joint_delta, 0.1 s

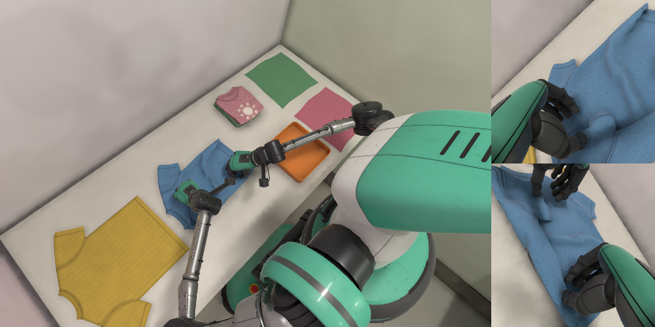R joints 47 42 -76 114 26 -57 42, 411 -30 21, 0 -2 -100, 82 58 -1, 11, tips 15 34 125, 21 60 125, 4 60 125, -13 60 121, -28 62 109. L joints 30 49 -54 116 19 -67 56, 451 149 34, -1 -1 -100, -100 7 1, 32, tips 15 -23 124, 21 -70 125, 4 -70 125, -13 -71 122, -27 -72 109. Torso joints 275. Base. Camera 140 344 992, 26 -39 -88, -71 -69 10

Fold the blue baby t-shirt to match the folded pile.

R503503511516504481514511t500491499i500508500m500508500r500508500l501506500 L513498507505515485492500t500500500i500500500m500500500r500500500l500500500 B500500500
